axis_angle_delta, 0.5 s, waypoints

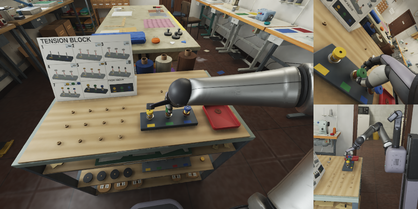R 452 -100 90, 0 0 -100, 99 -10 0, 25, tips 12 20 104, 20 57 105, 5 59 105, -8 34 55. Base. Head -7 47. Camera 130 -11 471, 68 -8 -73, -12 -99 0

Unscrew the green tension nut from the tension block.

position: 0.0 0.0 0.0; rotation: 0.00 0.00 1.00 11.5; gripper: 0.5; thumb: 0.2 2.2 -0.7; index: -0.2 -1.2 -0.3; middle: 0.0 -1.1 -0.4; ring: 0.0 0.0 -0.3
base: 0.0 0.0 0.0
